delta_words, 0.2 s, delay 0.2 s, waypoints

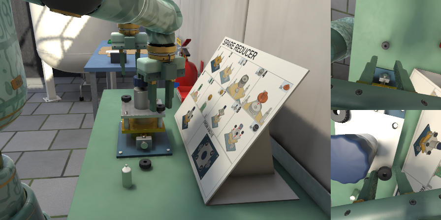R -7 248 633, 0 100 0, 85 0 53, 35. L -112 219 866, 0 100 0, 99 0 16, 35. Base. Camera 1225, 1 38 92, 100 -2 0

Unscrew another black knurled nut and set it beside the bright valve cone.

R left 1 down 1 tipnear 1 cw 56 L down 1 away 1 tipaway 0 B501501500
